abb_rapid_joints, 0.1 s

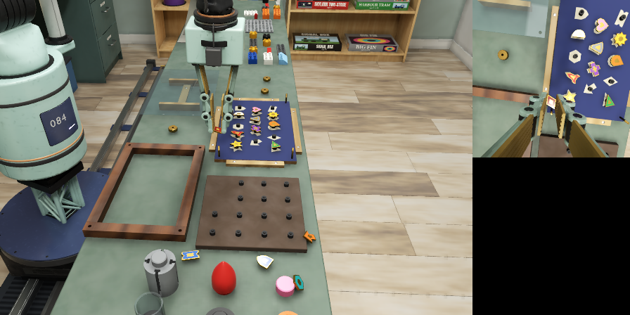R joints 1 33 116 0 32 68, 698 -15 86, -1 0 -100, 93 36 -1, 17. Torso joints 17. Base. Camera 1082 -745 589, -33 73 -60, 91 42 0
MoveAbsJ [1.2,33.1,116.0,-0.3,31.7,68.3], vmax, fine, tool0;
g_MoveTo 17.0;
Set_torso [16.5];
Set_base [0.0,0.0,0.0];

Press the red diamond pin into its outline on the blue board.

MoveAbsJ [-1.0,34.7,112.3,0.1,33.5,54.1], vmax, fine, tool0;
g_MoveTo 0.0;
Set_base [0.0,-0.1,0.0];
